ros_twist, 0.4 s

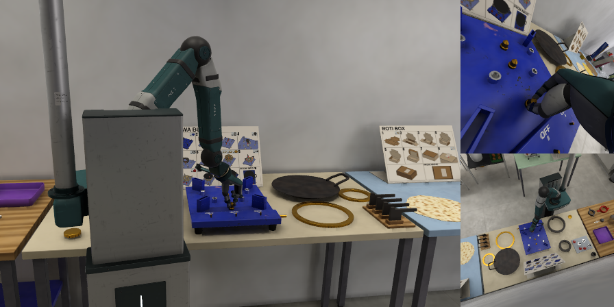R 241 -374 884, 0 0 -100, 40 -92 0, 2, tips 16 35 124, 16 59 125, 7 45 70. Base. Camera -1115 62 1464, 92 -29 -26, -29 -96 3

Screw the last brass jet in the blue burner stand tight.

twist: {linear: {x: 0.000, y: 0.000, z: 0.000}, angular: {x: 0.00, y: 0.00, z: 0.00}}
gripper: {position: 0.009}
thumb: {thumb_x: -0.017, thumb_y: -0.056, thumb_z: 0.017}
index: {index_x: -0.002, index_y: 0.054, index_z: 0.017}
middle: {middle_x: 0.000, middle_y: 0.000, middle_z: 0.000}
cmd_vel: {linear: {x: 0.000, y: 0.000}, angular: {z: 0.000}}
